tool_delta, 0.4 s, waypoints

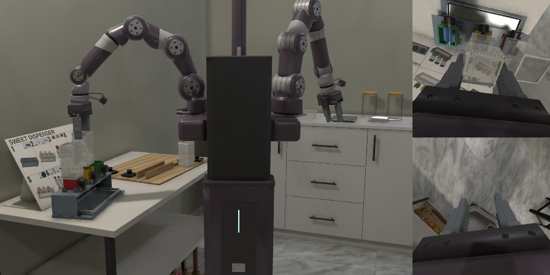R 552 301 1987, 28 95 11, 65 -11 -75, 48. L -475 315 1738, -1 100 0, -17 0 -98, 59. Base. Camera 592, 0 19 98, 100 1 0

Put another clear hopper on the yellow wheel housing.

R500500500 L503500516500500500492 B500500500
